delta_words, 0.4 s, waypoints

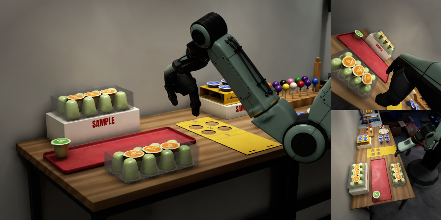R 49 405 1441, 14 97 18, -57 -7 82, 50, tips 19 9 149, 19 103 150, 8 53 89, -13 48 79. Camera 588, 0 28 96, 100 1 0

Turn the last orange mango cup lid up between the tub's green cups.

done
